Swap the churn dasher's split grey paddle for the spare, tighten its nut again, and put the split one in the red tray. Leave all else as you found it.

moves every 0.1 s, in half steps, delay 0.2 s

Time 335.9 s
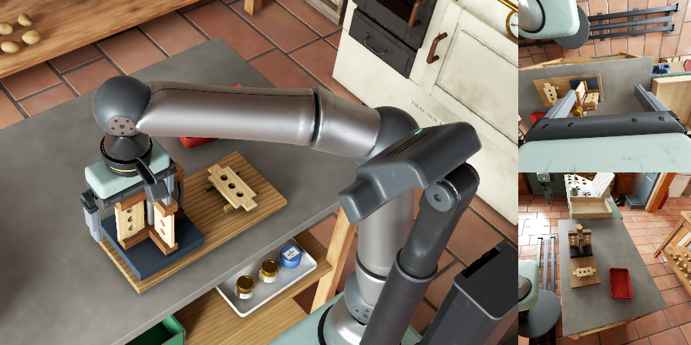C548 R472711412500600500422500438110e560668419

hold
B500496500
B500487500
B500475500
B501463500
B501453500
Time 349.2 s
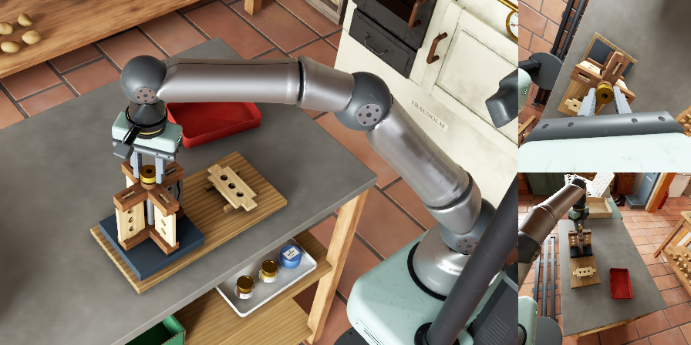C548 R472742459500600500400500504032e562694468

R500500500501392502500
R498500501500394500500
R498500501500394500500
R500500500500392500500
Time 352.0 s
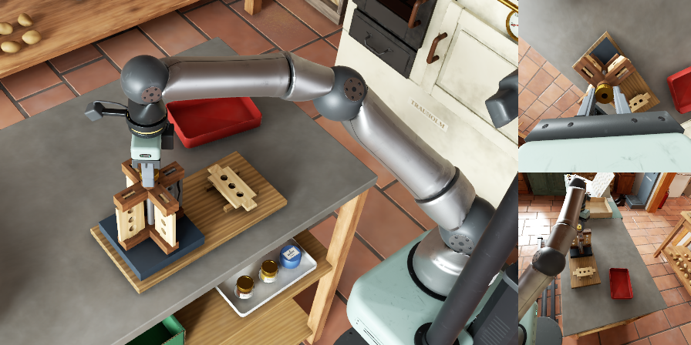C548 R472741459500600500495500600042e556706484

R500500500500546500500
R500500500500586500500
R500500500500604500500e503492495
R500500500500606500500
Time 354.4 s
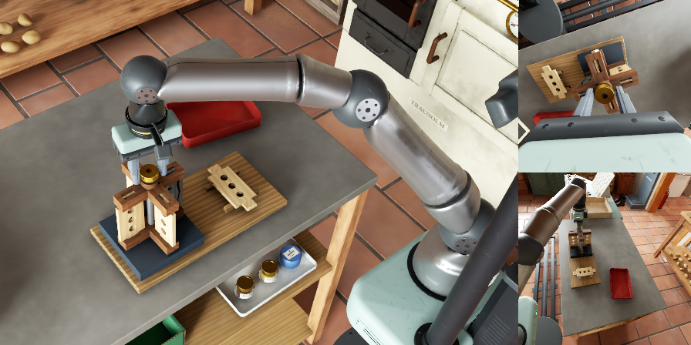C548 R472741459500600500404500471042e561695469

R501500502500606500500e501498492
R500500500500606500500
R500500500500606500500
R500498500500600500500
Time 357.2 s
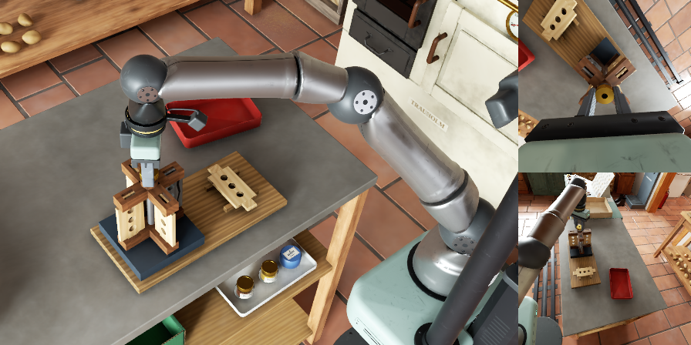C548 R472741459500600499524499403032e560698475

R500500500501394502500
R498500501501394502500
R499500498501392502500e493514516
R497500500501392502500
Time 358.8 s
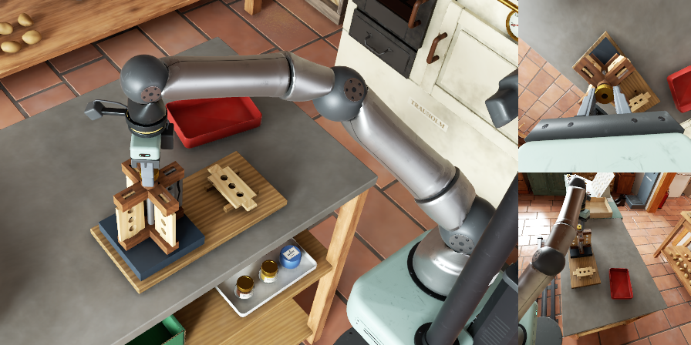C548 R472741459500600500495500600032e556706484

R500500500500500500511
hold
hold
hold
R500500500500524500500
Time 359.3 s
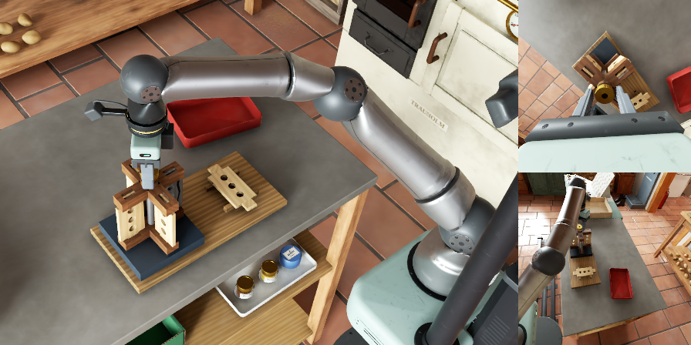C548 R472741459500600500495500600043e556706484

R500500500498568501500e504494499
R500500500498598501500
R500500500500606500500
R499500498500606500500
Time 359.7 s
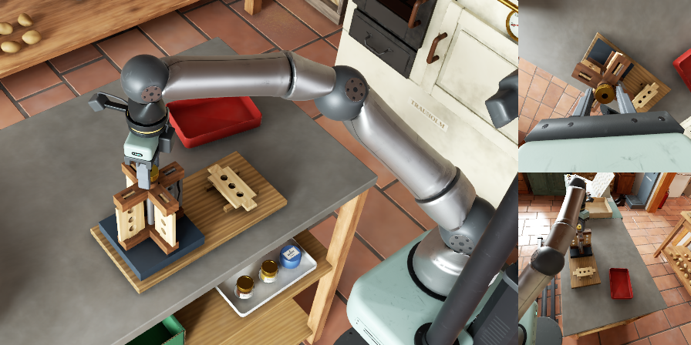C548 R472741459499600500539500592043e557705483

R500498500500606500500e504492492
R501500502500606500500
R500500500500606500500
R500500500500608500500
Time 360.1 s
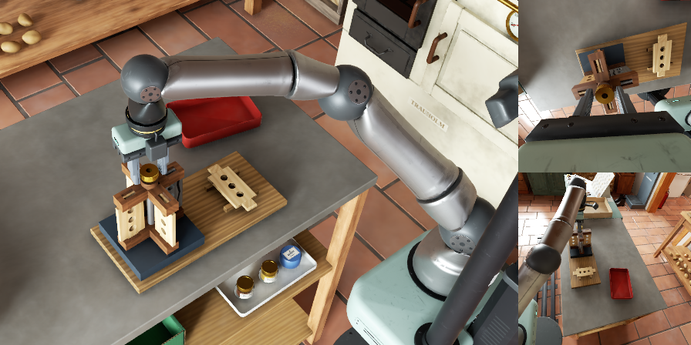C548 R472741459500600500594500534043e558702481

R500500500498608501500
R500500500500606500500
R500498500500606500500e502496490
R499500498500606500500
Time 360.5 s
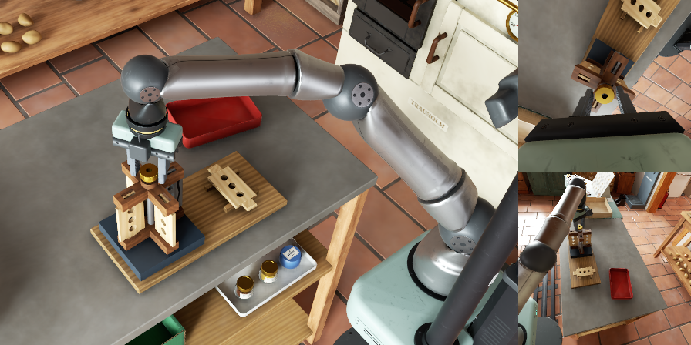C548 R472741459499600500589501454043e559699478

R501500502500606500500
R500500500498606501500
R500500500498606501500
R500500500499606498500
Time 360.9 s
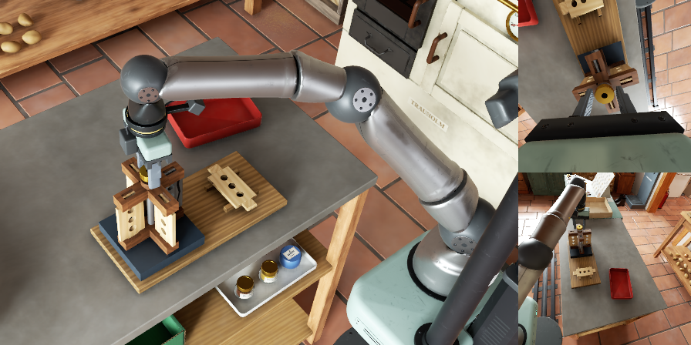C548 R472741459499600500537501407043e560699476

R500500500499606498500
R500500500500606500500
R500500500500606500500e504494492
R502500499500606500500
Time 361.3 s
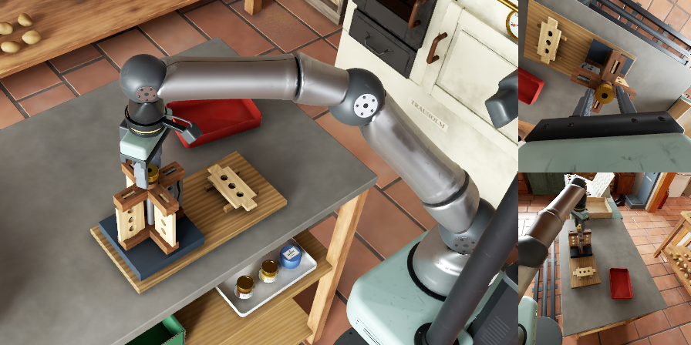C548 R472741459500600500448500415043e561696472

R501500502500608500500
R500500497498608501500
R498500501498606501500
R498500501500606500500
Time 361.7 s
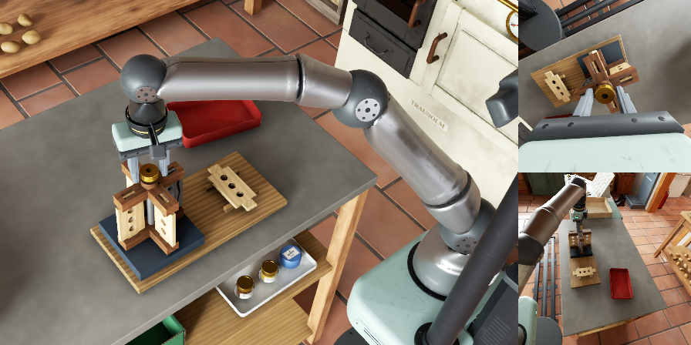C548 R472741459500600500404500471043e561695470

R500500500500606500500
R502500499500606500500e502498490
R500498500500606500500
R498500501500582500500
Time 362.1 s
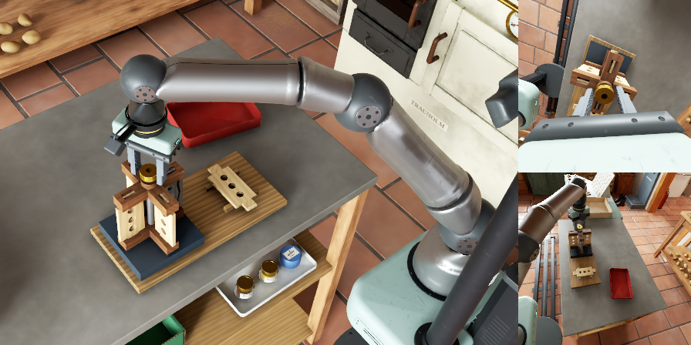C548 R472741459500600500413500550043e562694466

R502500499500538500500
hold
hold
R500500500500500500478
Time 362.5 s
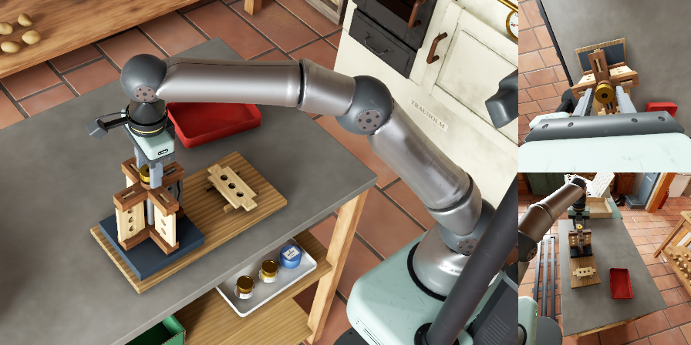C548 R472741459500600500446500584043e562694465

hold
hold
hold
R500500500500474500500
R500500500500432500500
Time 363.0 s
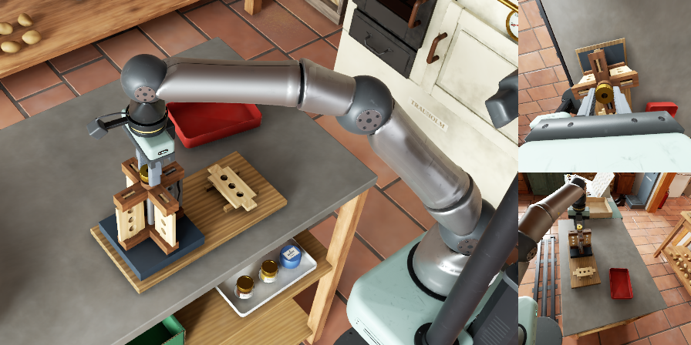C548 R472741459500600500446500584032e562694465

R498500501500402500500
R500500500500394500500
R500500500501394502500
R500500500501394502500
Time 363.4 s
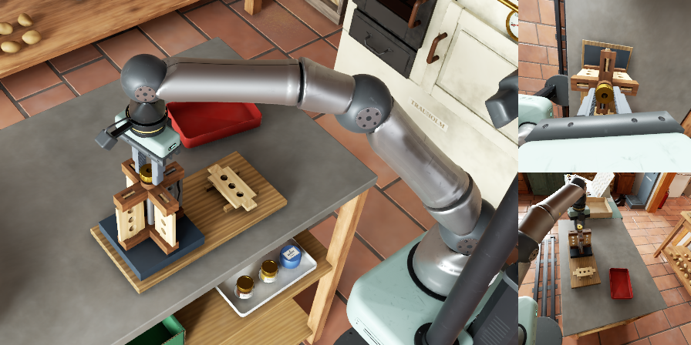C548 R472741459500600500410500543032e562694467

R497500500500392500500e496508520
R497500500500394500500
R500500500500394500500
R500500500501392502500
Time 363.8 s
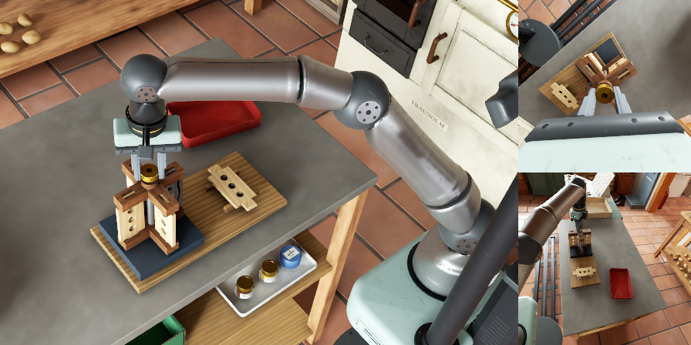C548 R472741459500600500407500463032e561696470

R500500500501394502500
R500500500500394500500
R500500500500394500500
R500500500500394500500e496510520
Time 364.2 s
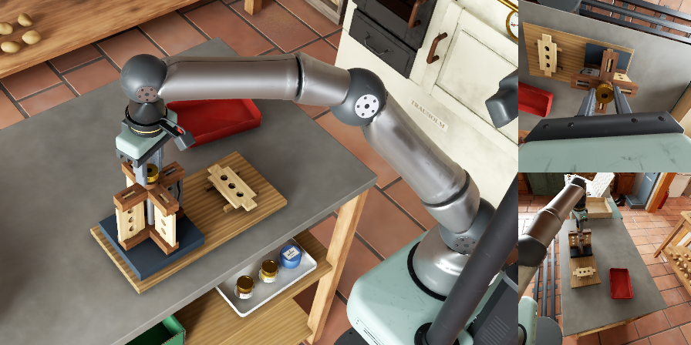C548 R472741459500600500463500407032e561697473

R500500500500392500500
R500500500500394500500
R500500500500394500500
R500500500500392500500
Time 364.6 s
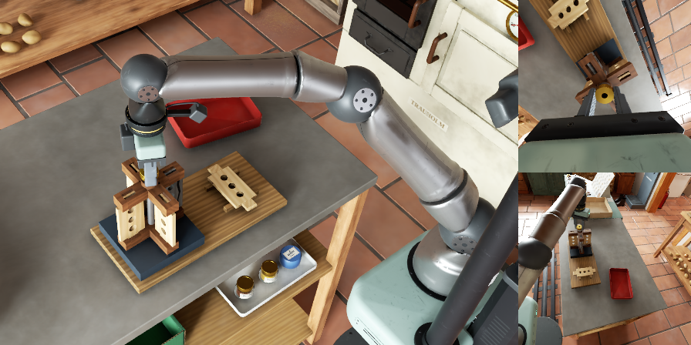C548 R472741459500600500543500410032e560699476

R500500500500394500500
R500500500500394500500e494512515
R500500500500394500500
R500500500500392500500
